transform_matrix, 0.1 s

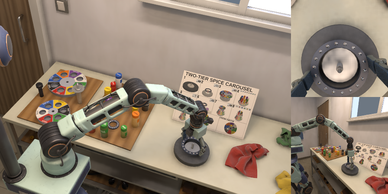R 469 -501 61, 8 -6 -100, -56 -83 1, 117. Base. Camera -556 -506 1302, 70 19 -68, 32 -94 6
matrix: 0.828 -0.556 0.076 0.469 -0.553 -0.831 -0.058 -0.501 0.095 0.007 -0.995 0.061; gripper: 0.117
base: 0.000 0.000 0.000

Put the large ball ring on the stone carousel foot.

matrix: 0.828 -0.556 0.078 0.469 -0.553 -0.831 -0.061 -0.502 0.099 0.008 -0.995 0.044; gripper: 0.111
